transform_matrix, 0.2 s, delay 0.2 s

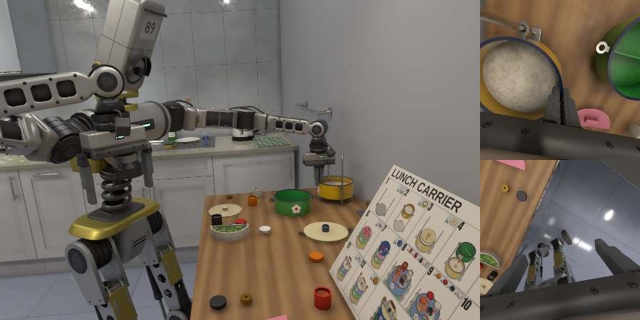R 311 -280 277, 0 0 -100, -29 -96 0, 110. L 508 490 71, 0 0 -100, -86 -51 0, 4. Base. Camera 827 -743 481, -45 86 -24, 89 45 -6
right matrix: 0.956 -0.295 0.004 0.311 -0.295 -0.956 0.001 -0.280 0.004 -0.002 -1.000 0.277; gripper: 0.110
left matrix: 0.512 -0.859 0.000 0.508 -0.859 -0.512 -0.002 0.490 0.002 0.001 -1.000 0.071; gripper: 0.004
base: 0.000 0.000 0.000

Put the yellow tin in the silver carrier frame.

right matrix: 0.956 -0.295 0.005 0.310 -0.295 -0.956 0.001 -0.280 0.004 -0.002 -1.000 0.278
left matrix: 0.512 -0.859 0.001 0.508 -0.859 -0.512 -0.002 0.490 0.002 0.000 -1.000 0.062; gripper: 0.022
